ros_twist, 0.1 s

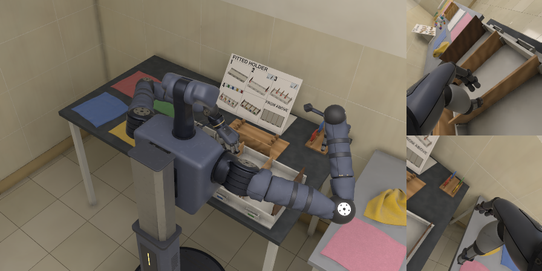R 485 -370 319, 0 0 -100, 100 0 0, 96, tips 15 -12 123, 21 106 124, 4 106 125, -13 107 122, -28 104 102. L 389 15 97, 8 -8 -99, 9 99 -7, 19, tips 15 -30 125, 24 -63 125, 7 -64 125, -10 -40 66, -21 -39 59. Base. Camera -742 -638 1336, 62 43 -66, 59 -81 2

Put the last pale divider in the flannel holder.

right_twist: {linear: {x: 0.000, y: 0.000, z: 0.000}, angular: {x: 0.00, y: 0.00, z: 0.00}}
right_gripper: {position: 0.096}
right_thumb: {thumb_x: 0.000, thumb_y: 0.000, thumb_z: 0.000}
right_index: {index_x: 0.000, index_y: 0.000, index_z: 0.000}
right_middle: {middle_x: 0.000, middle_y: 0.000, middle_z: 0.000}
right_ring: {ring_x: 0.000, ring_y: 0.000, ring_z: 0.000}
right_little: {little_x: 0.000, little_y: 0.000, little_z: 0.000}
left_twist: {linear: {x: 0.046, y: -0.005, z: 0.037}, angular: {x: -0.06, y: 0.04, z: 0.42}}
left_gripper: {position: 0.019}
left_thumb: {thumb_x: 0.000, thumb_y: 0.000, thumb_z: 0.000}
left_index: {index_x: 0.000, index_y: 0.000, index_z: 0.000}
left_middle: {middle_x: 0.000, middle_y: 0.000, middle_z: 0.000}
left_ring: {ring_x: 0.000, ring_y: 0.000, ring_z: 0.000}
left_little: {little_x: 0.000, little_y: 0.000, little_z: 0.000}
cmd_vel: {linear: {x: 0.000, y: 0.000}, angular: {z: 0.00}}
